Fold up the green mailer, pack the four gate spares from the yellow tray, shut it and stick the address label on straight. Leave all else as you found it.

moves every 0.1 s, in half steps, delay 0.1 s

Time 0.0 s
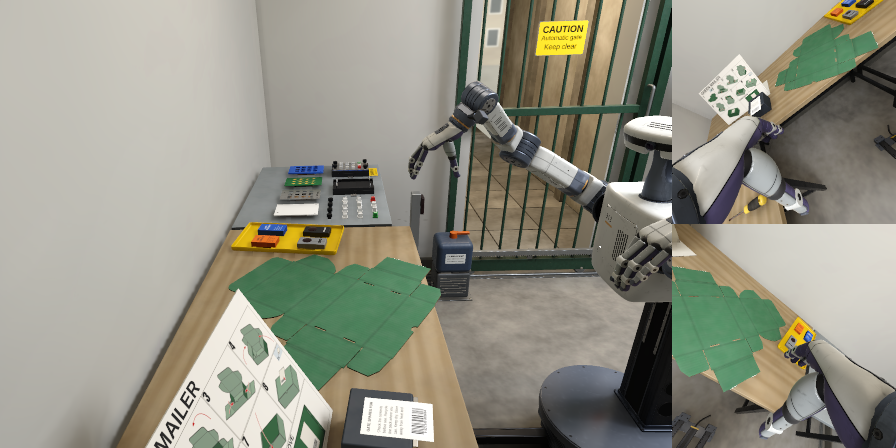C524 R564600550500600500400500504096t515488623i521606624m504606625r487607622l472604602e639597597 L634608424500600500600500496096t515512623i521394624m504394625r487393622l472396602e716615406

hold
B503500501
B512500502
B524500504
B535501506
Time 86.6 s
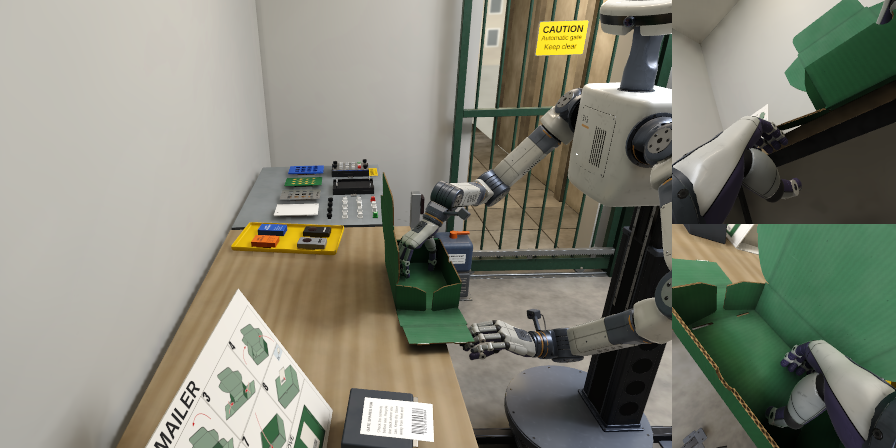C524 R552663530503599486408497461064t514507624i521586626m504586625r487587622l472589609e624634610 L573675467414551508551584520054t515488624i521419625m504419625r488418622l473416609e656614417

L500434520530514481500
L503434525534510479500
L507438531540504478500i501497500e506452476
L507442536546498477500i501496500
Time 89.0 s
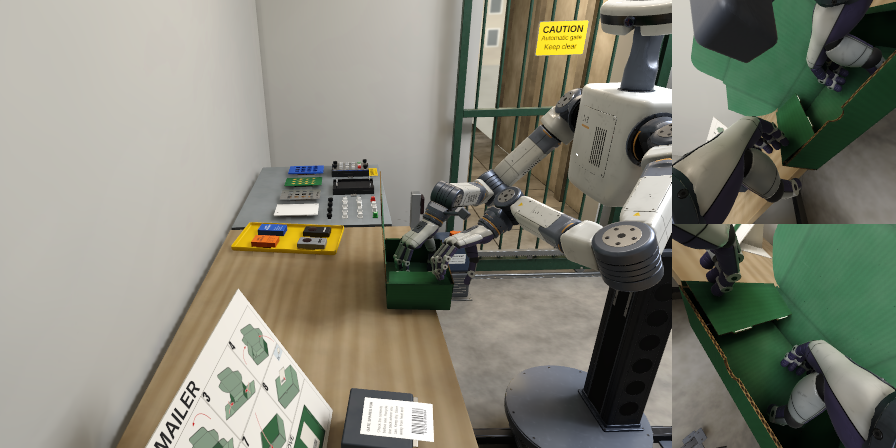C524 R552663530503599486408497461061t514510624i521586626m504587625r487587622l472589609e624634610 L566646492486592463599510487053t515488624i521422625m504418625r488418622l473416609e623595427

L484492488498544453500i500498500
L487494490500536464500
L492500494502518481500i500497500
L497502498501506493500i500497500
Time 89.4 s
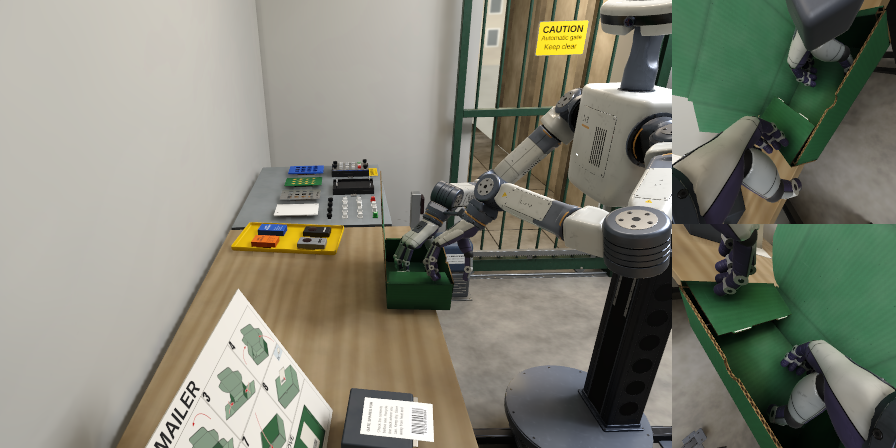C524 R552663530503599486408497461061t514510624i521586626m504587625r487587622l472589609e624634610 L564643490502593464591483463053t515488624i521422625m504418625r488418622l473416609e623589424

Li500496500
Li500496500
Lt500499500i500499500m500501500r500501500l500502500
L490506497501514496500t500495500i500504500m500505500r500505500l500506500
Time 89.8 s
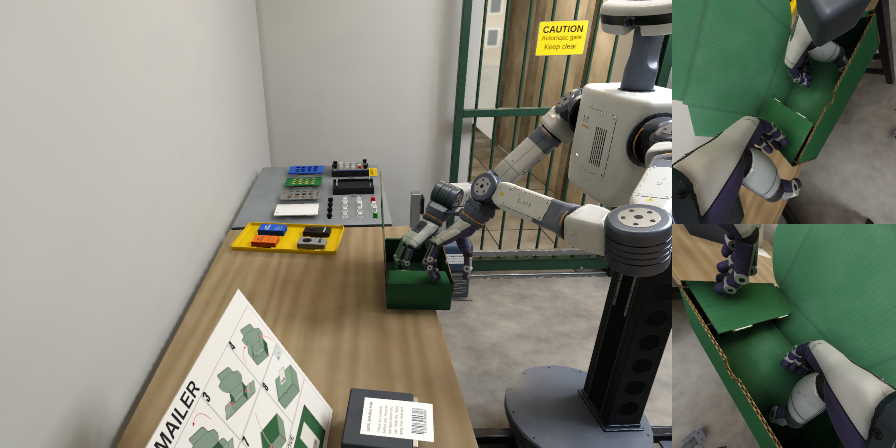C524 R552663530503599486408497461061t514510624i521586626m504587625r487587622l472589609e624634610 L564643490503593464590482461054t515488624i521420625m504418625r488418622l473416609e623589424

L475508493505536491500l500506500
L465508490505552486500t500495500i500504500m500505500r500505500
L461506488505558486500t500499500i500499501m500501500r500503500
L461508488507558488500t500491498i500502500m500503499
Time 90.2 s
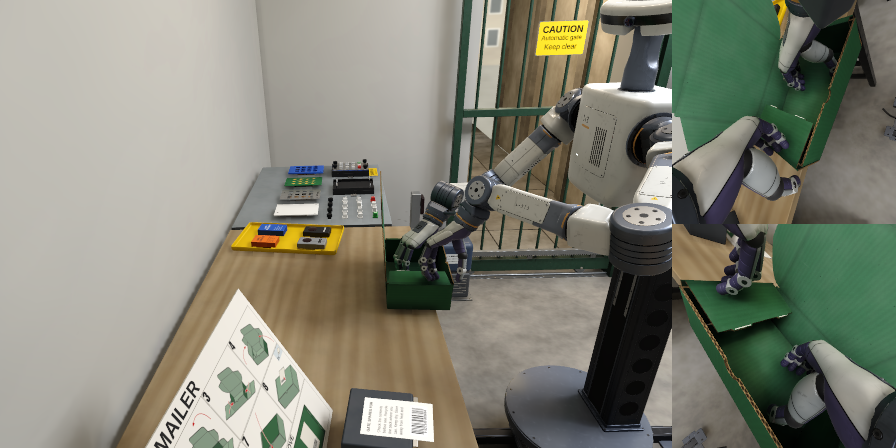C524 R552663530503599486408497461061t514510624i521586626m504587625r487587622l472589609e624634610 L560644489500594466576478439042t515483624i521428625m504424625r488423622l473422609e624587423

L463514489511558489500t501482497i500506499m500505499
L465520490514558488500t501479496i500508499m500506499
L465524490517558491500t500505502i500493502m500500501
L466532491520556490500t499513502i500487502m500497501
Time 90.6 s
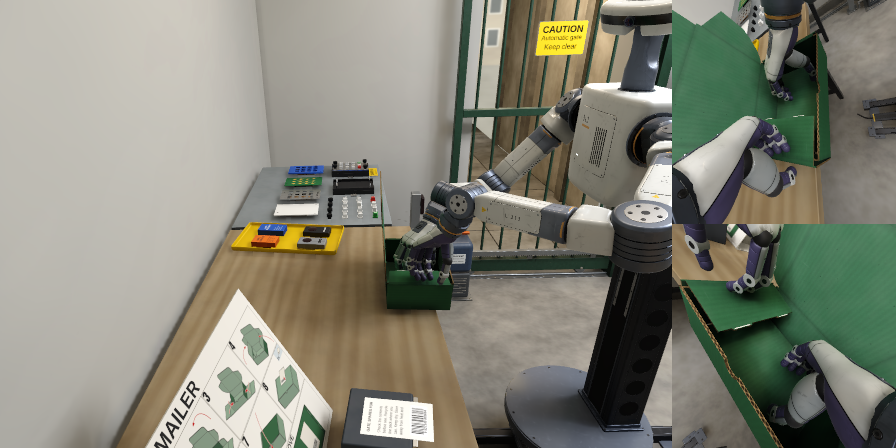C524 R553663530503599486408497461061t514511624i521586626m504587625r487587622l472589609e624634610 L553645489495597476544480412017t516466622i521437623m504430624r488425622l473422609e623588424

L466540491521556489500i500482503m500494502
Rt501495501i500501500 L465552493525554487500i500481503m500494502
Rt501494501 L461566495528552486500i500482503m500494502
Rt502493501 L465572503524536488500i500494501m499492504
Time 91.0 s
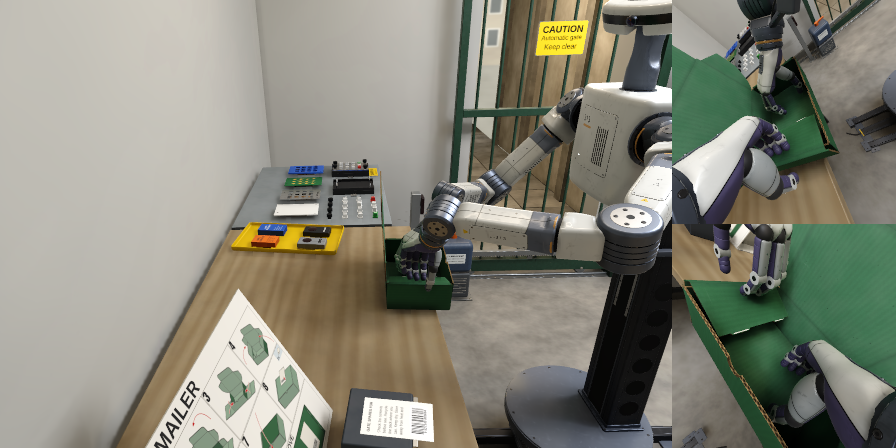C524 R553663530502599486408497461060t514511624i521587626m504587625r487587622l472589609e624634610 L547648489495600497507497400040t515481624i521421626m505430622r488425622l473422609e617594432

Rt501493500 L476568517516518492500i500505500m499495504
Rt501494500 L490552520508504496500i500508499m499499501r500501500e481520534
L500550510m500501500
Rt501495500 L500542500m500502500
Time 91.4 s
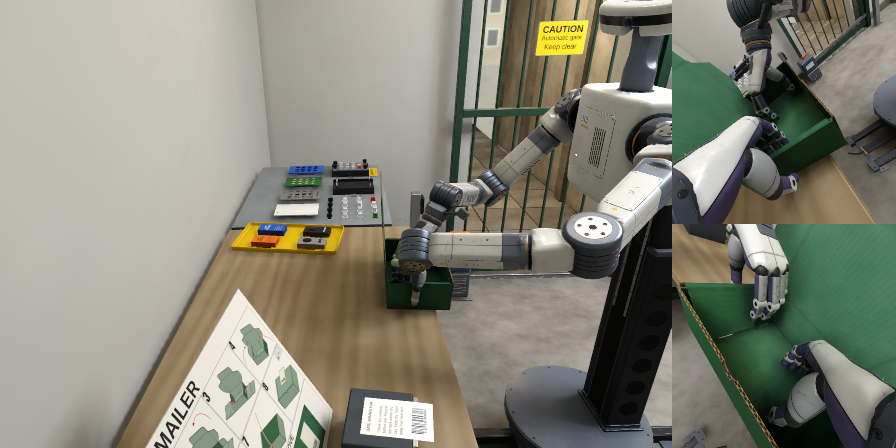C524 R552663530503599486408497461064t515508625i521587626m504587625r487587622l472589609e624634610 L543659492500600508495508400044t515481624i521424625m504421627r488424622l473422609e613600440

L498526499i500502500m500503499
Li500502500m500503499
Rt501494500
Rt501493500 Li500502500m500502499r499501500
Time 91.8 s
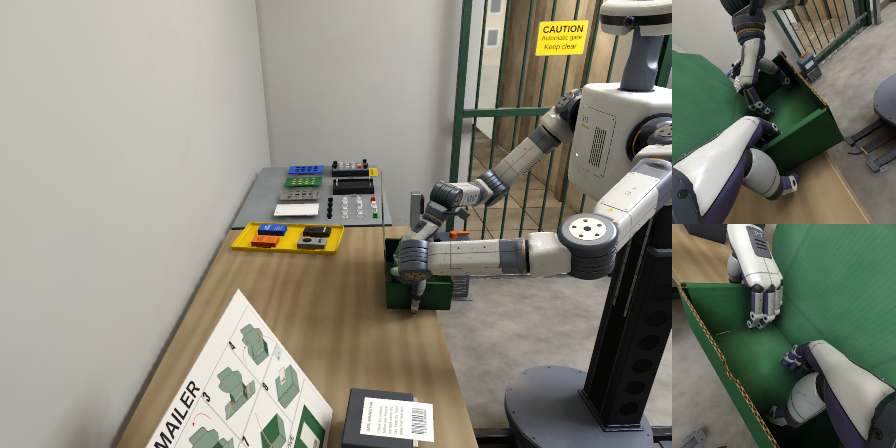C524 R552663530503599486408497461064t515508625i521587626m504587625r487587622l472589609e624634610 L543663492500600508495508400041t515481624i521425625m504424626r488425622l473422609e613601441

Lt500496500i500500501r500506500l500506500
L498502496i500499500
Rt501493499m499501501 L498502493r500500499l500506500
L498502493t500497500r500499499l500505500
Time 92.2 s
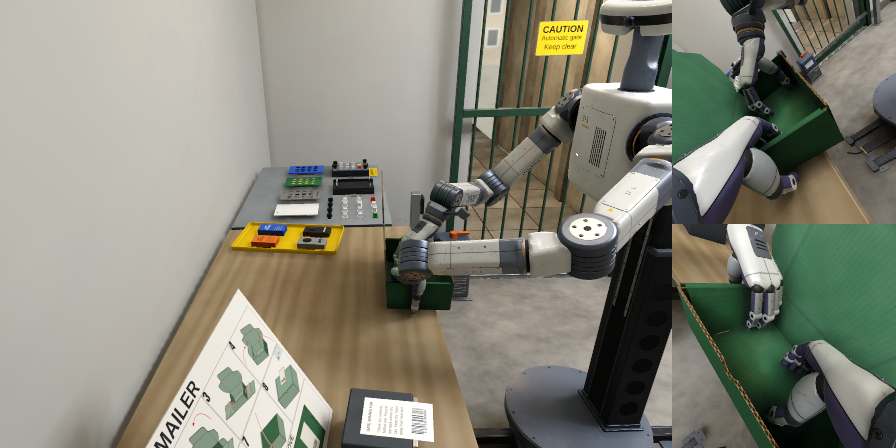C524 R552663530503599486408497461064t515508625i521587626m504586625r487587622l472589609e624634610 L543664492500600507495507400038t515478624i521425626m504425625r487427622l473428609e613601441

Rt501493499 L498500493t500497500l500505500
Rt502493500 L499500492500500500500l500500501
L497500490t500497500r500500501l500499500
L496500489t500497500
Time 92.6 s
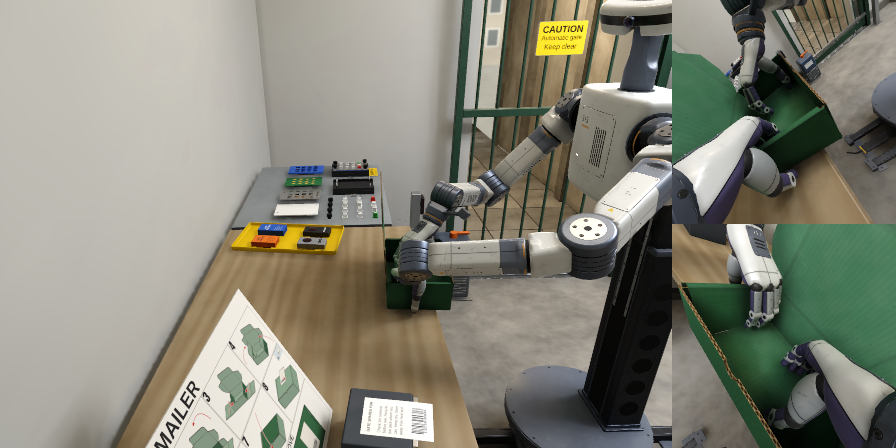C524 R552663530502599486408496461068t515504624i521587626m504587625r487587622l472589609e624634610 L543663491500600507494507400036t515475624i521424625m504424625r487425621l472429610e613601441

L496502489m500501500
Rt500499500 L496502489i500502500r500502499l501500500
L496500489t501489497i500508499m500505499r500504499l500501500
Rt499500500 L496498489t502477492i499515497m501509497r500505499
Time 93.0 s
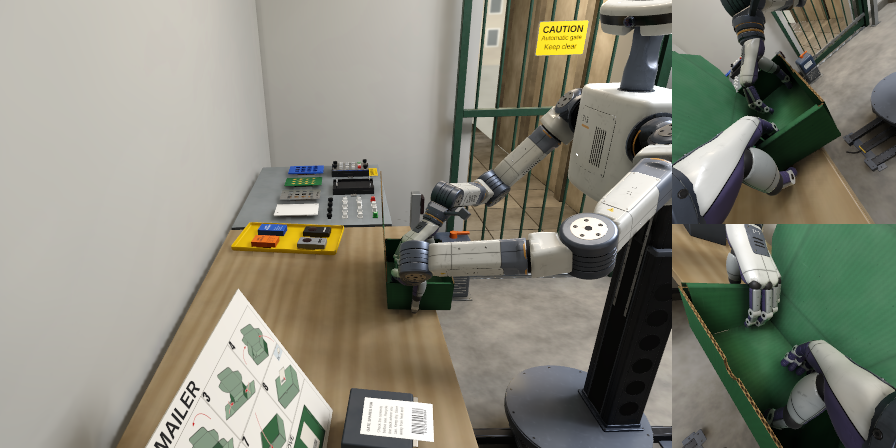C524 R552663530502599485408496461069t517503624i521587626m504587625r487587622l472589609e624634610 L543663490500600507494507400035t515472624i521423625m504422626r487423622l473427609e613601441

Rt498500500 L496494489t503471488i499520496m501512497r501505499
Rt497500500 L496490492t502477490r501506499l500502500
Rt497501500m500499500 L495486496t502478490i499519495m500512497
Rt496502500 L496486499t502479491i499518495m500510497r500505499l500502500
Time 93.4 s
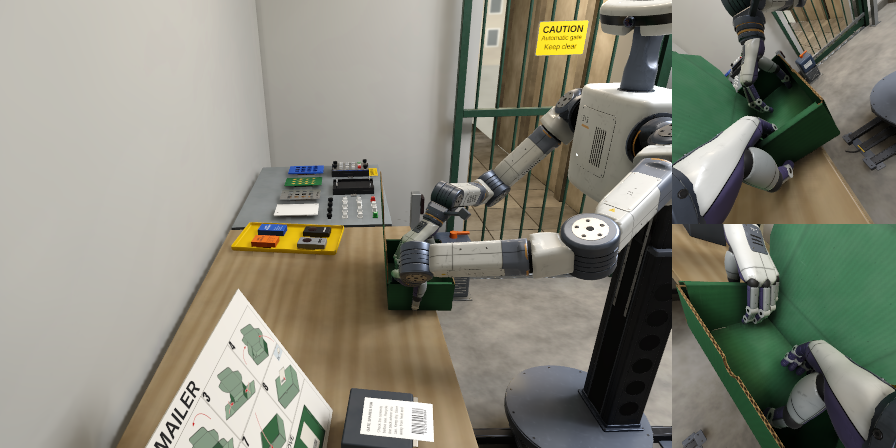C524 R552663530502599485408496461069t517504624i521587626m504588625r487587622l472589609e624634610 L543663489500600507495507400016t516460621i521430625m504428625r488428621l473428609e614600440

L497488500t503480491m500509498r500505499l500502500
Rt496503500 Lt503480491i500514496
Rt495503500 Lt503481491i500513497m500506499l500502500
Rt495504500 L496496505t503480491r500502500l500502500
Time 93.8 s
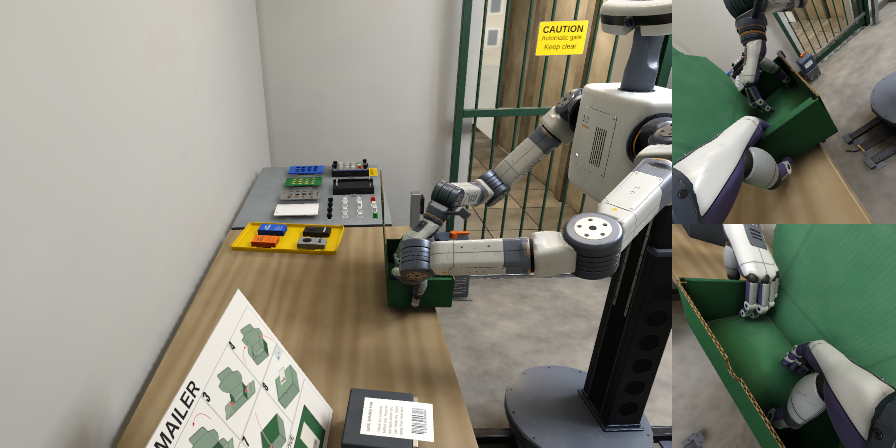C524 R552663530502599485408496462069t517504624i521587626m503588625r487587622l472589609e624634610 L543661488500600507495507400005t516456620i521437623m504436623r488433620l473430609e614600440

Rt495505500m501498501 L496496505t503479490m500505499l500502500
Lt503478489i500512496m500505499r500502500l500502500
Rt494506501 L498500503t502485493i500509497m500504499r500501500
Rm501498502 L498506503t501491497i500506499m500502500r500500501
Rt495506500 L498512503t501495498i500504499m500501500
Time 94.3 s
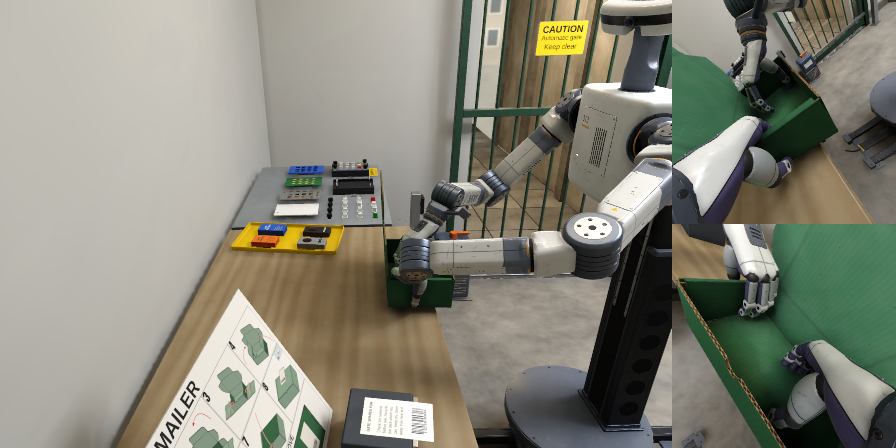C524 R552663530502599485408496462067t515506625i521587626m504588625r487587622l472589609e624634610 L543661488500600507495507400004t516456621i521437624m504436624r488435620l473432609e614600440

L497514500t500497499i500502499m500500501
Rm501497501 L497514500t500498499i500501499m500499500
Rt498503500m500498500 L498514499t500498500i500501500m500501500
Rm500497500 L500514500m500502499
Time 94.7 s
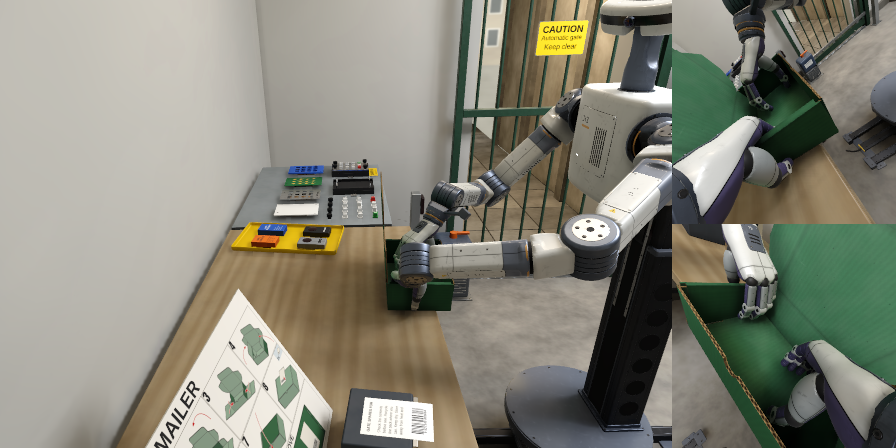C524 R552663530502599486408496462064t513508624i521587626m504587626r487587622l472589609e624634610 L542664488499600508495507400007t516458622i521437624m504436625r488435621l473433609e614601441

Rt499502500 Lt500499500i500501500
Lt500499500m500501500
Rt500501500m500497499 Li500499500
Rt500501500 Lt500499500
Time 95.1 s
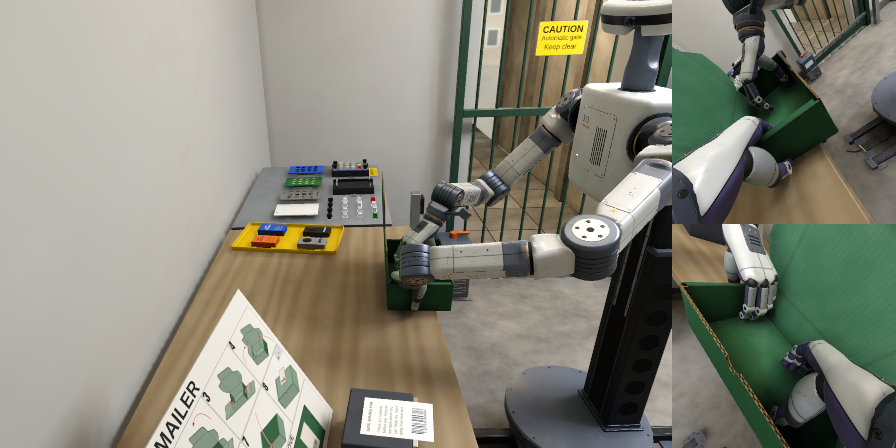C524 R553663530502599486408496462063t513509624i521587626m504587626r487587622l472589609e624634610 L542664488499600508495508400007t516459623i521438624m504437625r488435621l473433609e614601441

R499514504t501500500m500498499 Li500499501
R496486502500510500500t501499500m500501500
R493448499500522500500m500502500
R494412488498530506500t501498500
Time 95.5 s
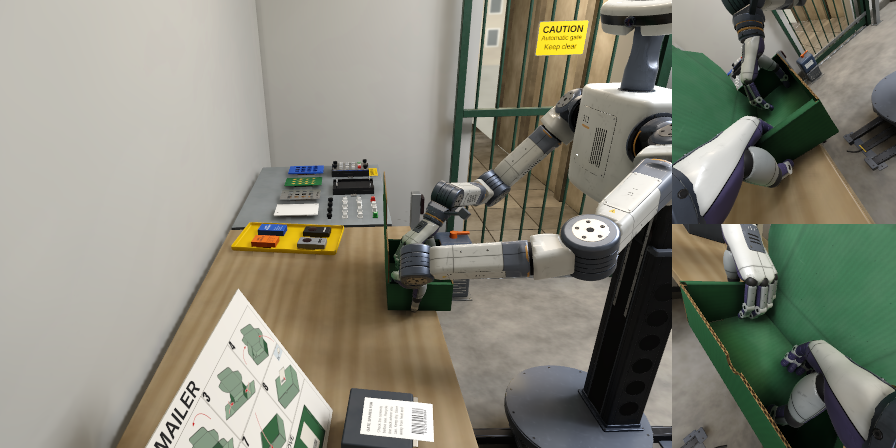C524 R553661530502599486406498466062t514509624i521587626m504585625r487587622l472589609e624634608 L542664488499600508495508400007t516460623i521438625m504437625r488435621l473433609e614601441

R503402477501532511500
R520420458507530523500
R536440437510528536500
R549454424511524544500e506504437
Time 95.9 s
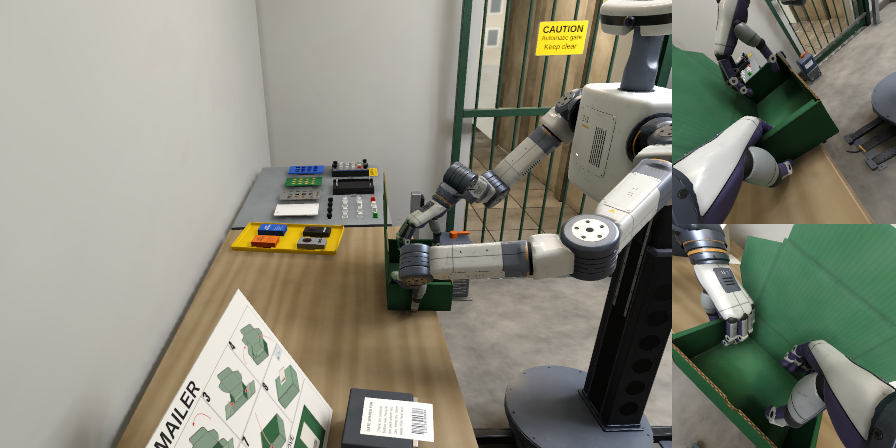C524 R554644525488599489402487486064t515508624i521587626m504586625r487587622l472589609e622633599 L542664488500600508495508400007t516460623i521438625m504437625r488435621l473433609e614601441

R551460421511522544500e488486440
R538478415508514532500e465460445 Lt500498499
R518500408e451442442
R506516404e454434436
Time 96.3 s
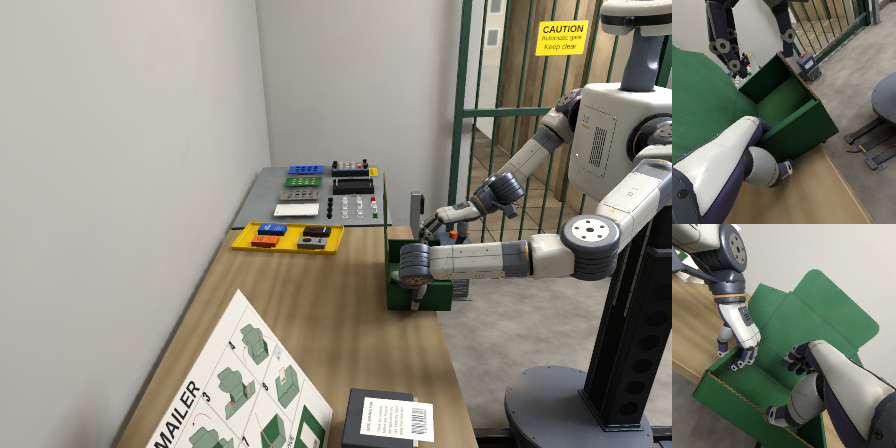C524 R562637508462593498407462497064t515508624i521587626m504586625r487587622l472589609e617627587 L542664488499600508495508400007t516460623i521438625m504437625r488435621l473433609e614601441

R506520404e463432431
R505532428e475448448
R502546461e486470472
R500548487e496492492
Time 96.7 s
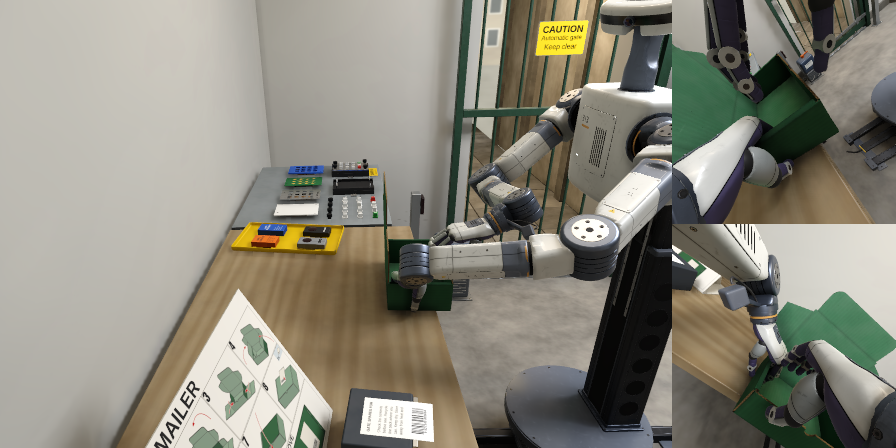C524 R564642492462593498407462497064t515507624i521587626m504586625r487587622l472589609e611617576 L542664488500600508495508400007t516460623i521438625m504437625r488435621l473433609e614601441

R497538498
R498530499
R500530500500500500500
R500530500
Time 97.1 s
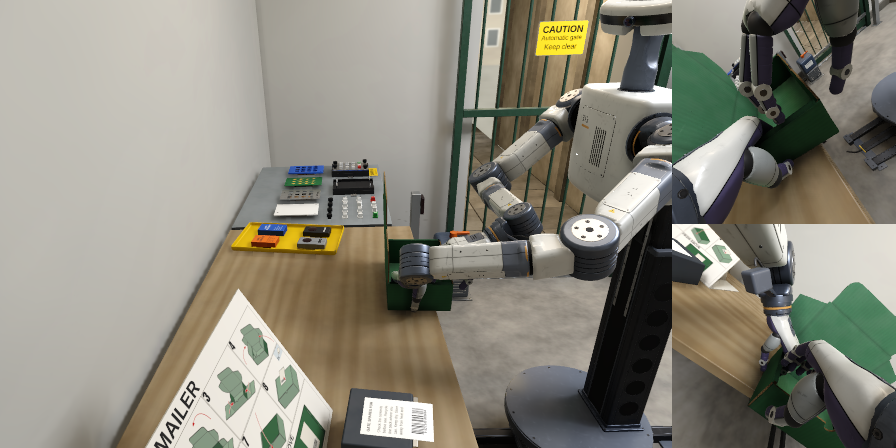C524 R564649491462593498408462497065t515507624i521588625m504586625r487587622l472589609e612618576 L542664488500600508495508400007t516460623i521438625m504437625r488435621l473433609e614601441

R496538502i500497500
R493536502
R492532504i501491501 Lt501497499
Ri501488501
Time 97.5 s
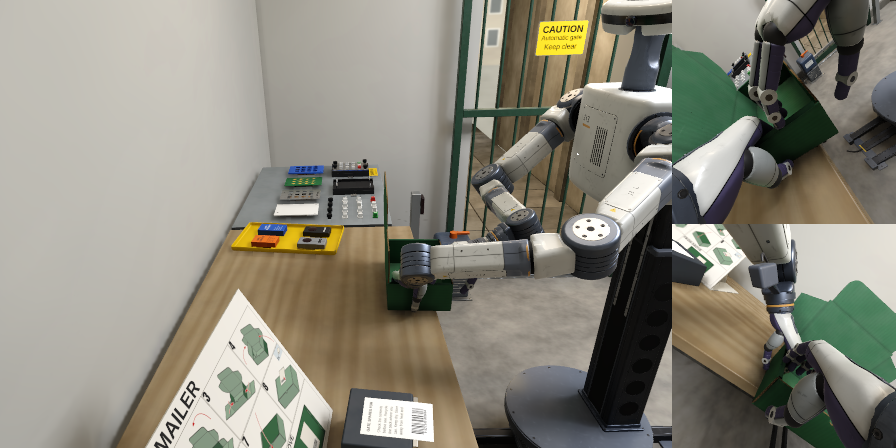C524 R565651490459591497409459497068t515507624i520595624m504586625r487587622l472589609e613619576 L543664488499600508495508400008t515460623i521438625m504437625r488435621l473433609e614601441

Ri501487502 Lt501499500i500501500
Ri501485502
Ri502484502
Ri502482501
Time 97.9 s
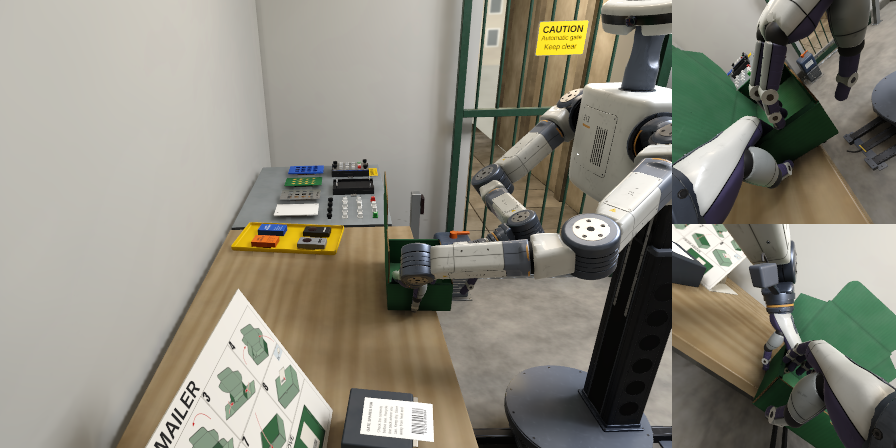C524 R564651490458591496409458497068t515507624i521594625m504586625r487587622l472589609e613619576 L543664489499600508495508400008t515461623i521438625m504437625r488435621l473433609e614601441

Ri501481501 L496510495t501499500i500499500r499499500l500499500
Ri501480501 L496506495t500508501i500493501m500494501r499494500l499494501
R493518502i500479501 L496502495t500521502i500485501m500486501r500489500l499487500
R493492502i500478500e490486500 L495498496t500526501i500483501m500484500r500485500l500486500
R499470507i500478500e475468506 L497480498i500486500m500487500l500490499
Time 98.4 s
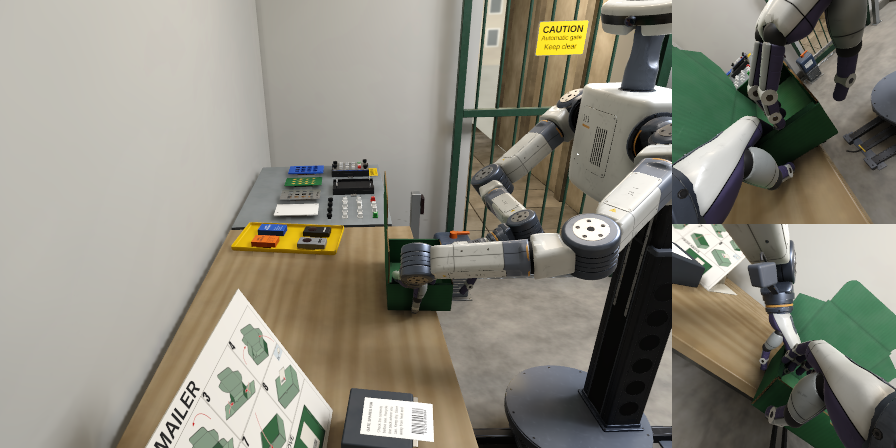C524 R564650491458591497409458497066t515507624i522591625m504586625r487587622l472589609e612618576 L543663488499600508495508400030t515473625i521428626m504428626r487427621l472424610e614601441

R524464521i500481499e472470519 L501440498t500513499i500493500
R548470540501502496500i500494499e483488532 L508404496t500504500l500498500
R563484556500506497500i499511500 L513392490t500501500
R564496568498510499500i499515501 L522402474t500499500
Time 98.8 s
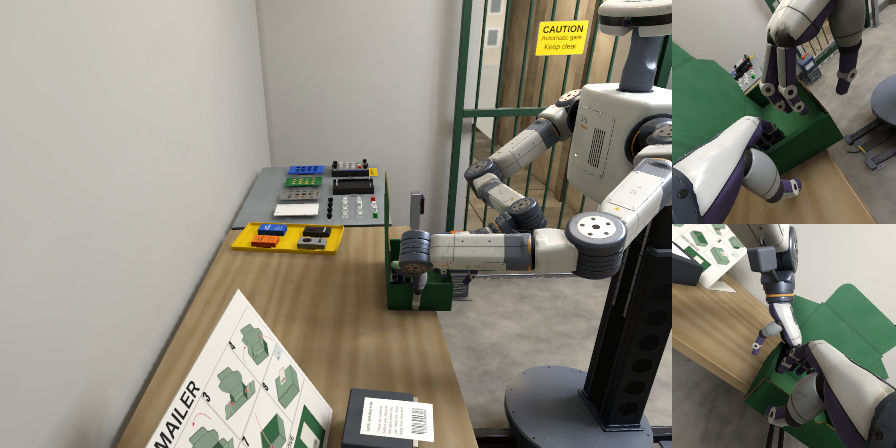C524 R570644496462592498408462498056t515507624i522571625m504586625r487587622l472589609e609616582 L543651487499600507495507400055t515489624i521418626m504419626r487418621l472416609e615595435

R562508571498512499500i499513500 L536430447e539464444
R557516567498514499500i500506500e522540543 L549452421e553470435
R546526558498512499500e525540540 L556464412e560476435
R533542546498510499500e523534533 L553468425502494497500e560482445
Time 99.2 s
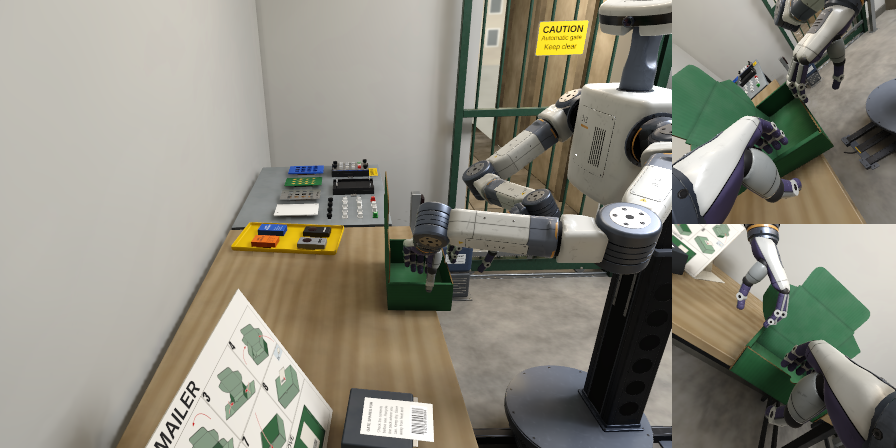C524 R582646509462593499408462506064t515507624i521586625m504586625r487587622l472589609e612623591 L551637476499600507495507400054t515488624i521418626m504418626r487418621l472416609e625588423

R509558527500506500500e517524524 L543476458504476488500e552486456
R490558510 L530482488506460482500
R475536503 L524484501506452479500
R468512503 L523484503508450481500
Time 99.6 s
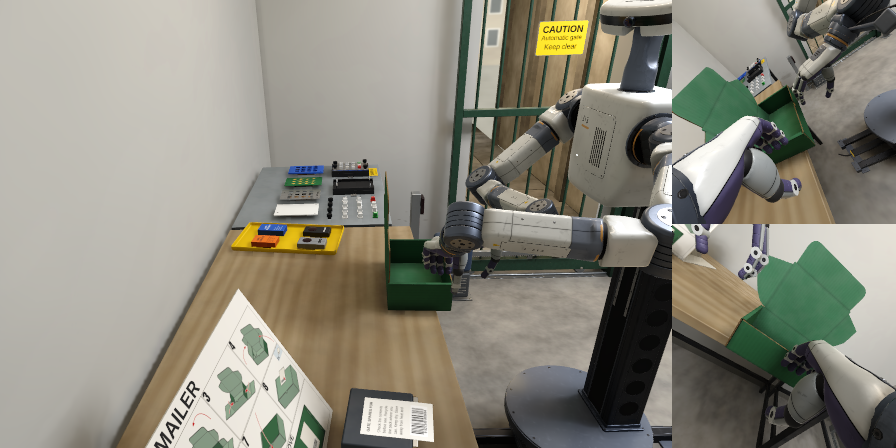C524 R583656514462593500408462509064t515507624i521586625m504586625r487587622l472589609e615626595 L559632468505599511514510401054t515488624i521418626m504418626r487418621l472416609e635586415

R459500504500498500500 L526482502509450479500
R449498506500496500500 L529482502509452479500
R437500509500494500500m500501500e482478519 L527482501508452481500
R426500511500494500500e480474520 L526484502508452481500
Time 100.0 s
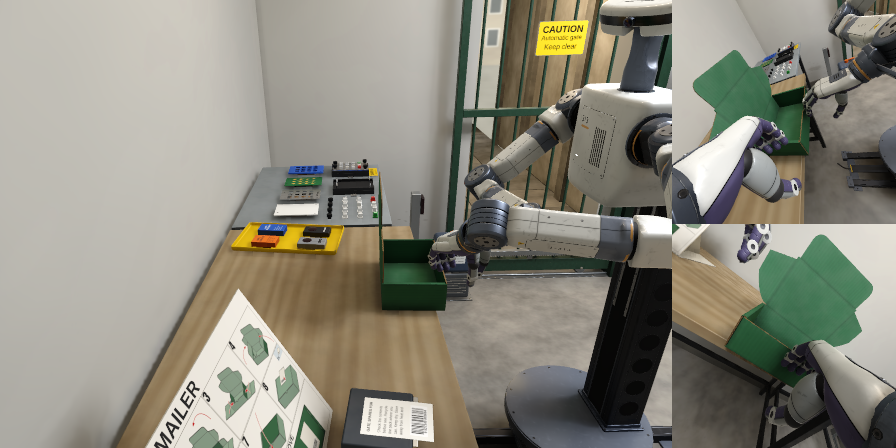C524 R574657515462593500408463508064t515507624i521586625m504586625r487587622l472589609e613624598 L565628469515597519548510413054t515488624i521418626m504418626r487418621l472416609e644583409

R416500511500494500500e480474520 L527484501508450481500
R411500510500494500500e482476516 L527484501506450479500
R410500508500492500500e483476512 L527482501508452481500
R411500507e484476505 L524484501506456482500
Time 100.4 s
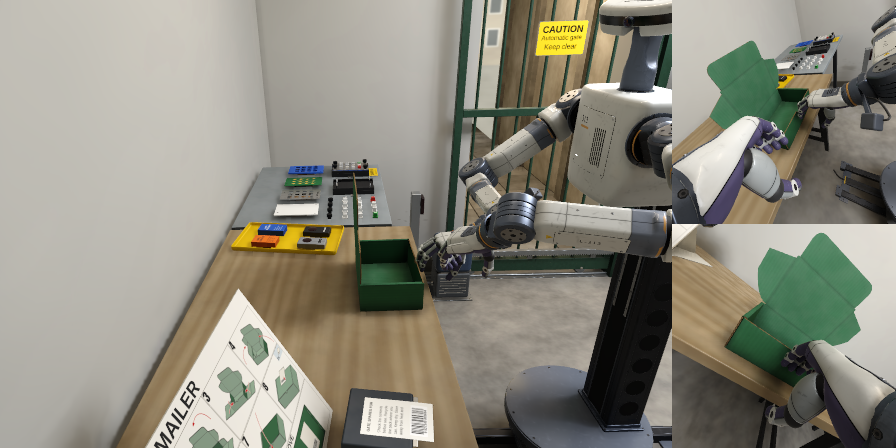C524 R557657517463593499407463503064t515507624i521586625m504587625r487587622l472589609e609619600 L570624470519594529575505435054t515488624i521418626m504418626r487418621l472416609e654579405

R415500505499496502500e484478498 L518488499505468486500
R426500501e487480490 L510494500503484492500
R437500499 L503498500502494497500
R453500499
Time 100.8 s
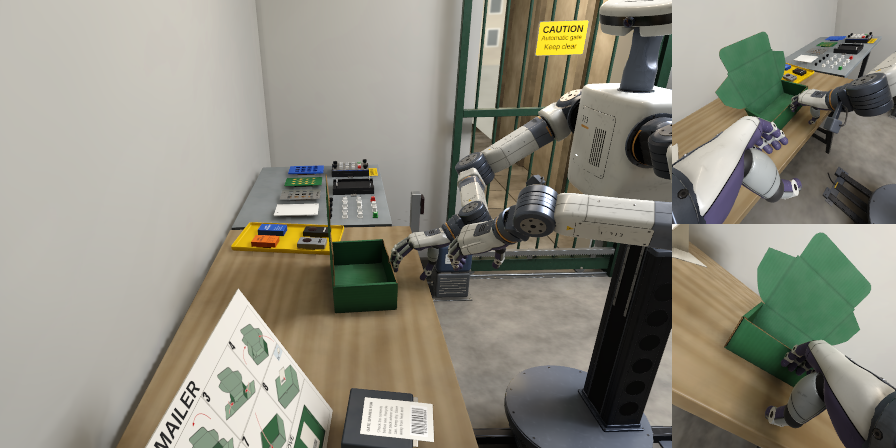C524 R541657518462593497407462501064t515507624i521586625m504587625r487587622l472589609e606614599 L574622470520591536587501450054t515488624i521418626m504418626r487418621l472416609e658577404

R476500499500498500500
R498492509500498497500
R518474529499500492500
R524456557501500483500
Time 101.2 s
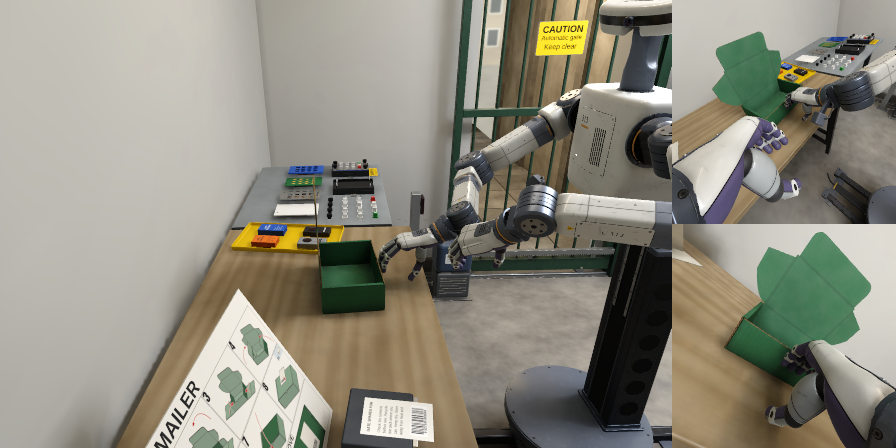C524 R537656519464593497407464500064t515507624i521586625m504587625r487587622l472589609e605613601 L574622470520591537587501451054t515488624i521418626m504418626r487418621l472416609e658577404

R518444585500500474500e489468583
R507444605502494471500e493458601
R505452618504482472500e505456618
R508466620504468478500e520460627
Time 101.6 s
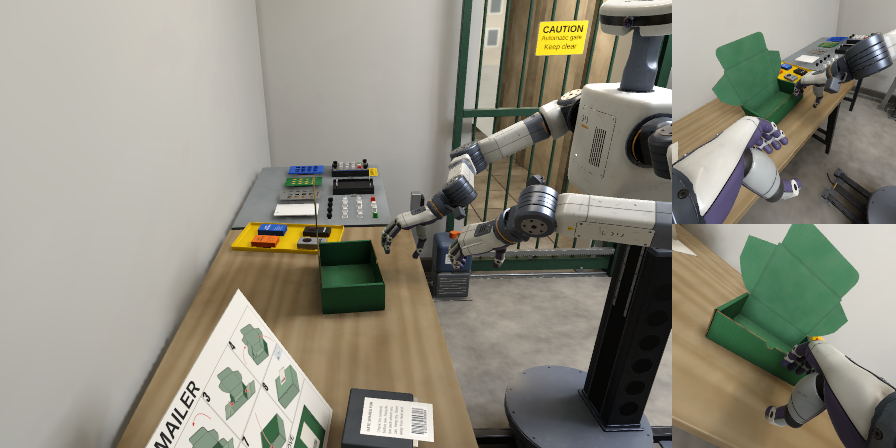C524 R541646536479598497402479498064t515507624i521586625m504587625r487587622l472589609e605606620 L574622470520591537587501450054t515488624i521418626m504418626r487418621l472416609e658577404

R512482615505456486500e535462631
R512494608505450491500
R513498604505446494500
R511500603505446494500
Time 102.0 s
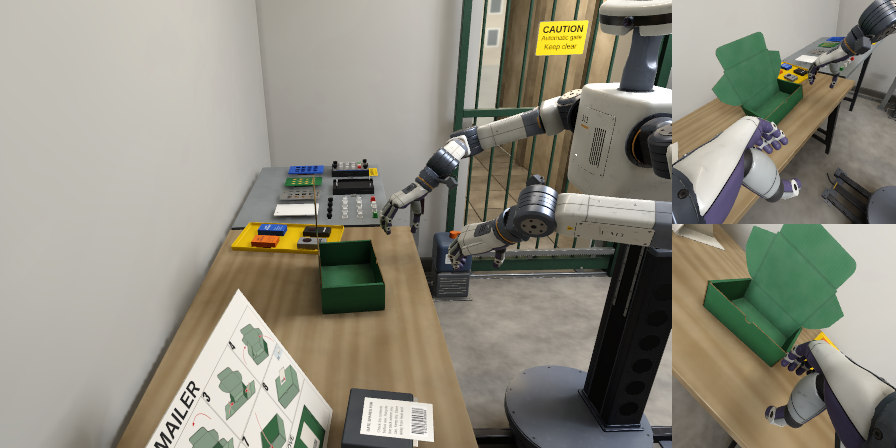C524 R543642559490599496406489467064t515507624i521586625m504587625r487587622l472589609e613599645 L574622470520591537587501450054t515488624i521418626m504418626r487418621l472416609e658577404

R511500603505446494500
R510500601504446495500
R510500601504446495500
R511500603504446495500
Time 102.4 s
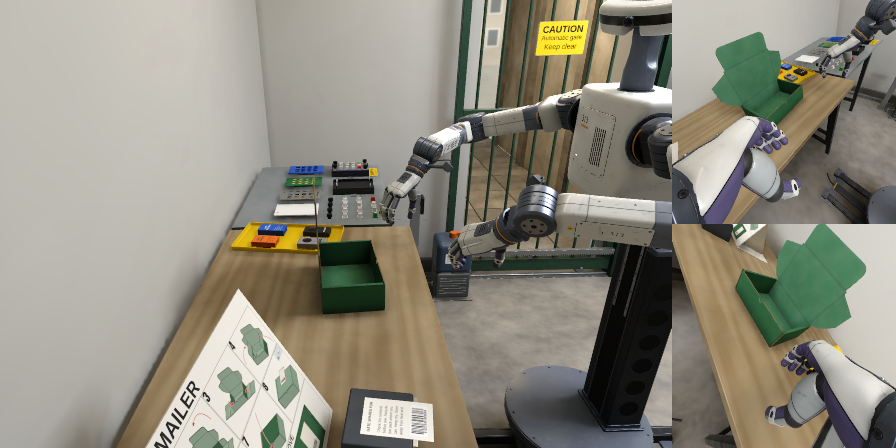C524 R546642579494600497424494435064t515507624i521586625m504587625r487587622l472589609e623592659 L574622470520591537587501450054t515488624i521418626m504418626r487418621l472416609e658577404

R511500603504446495500
R511500603504444495500
R512500598504444495500
R512498588504450495500
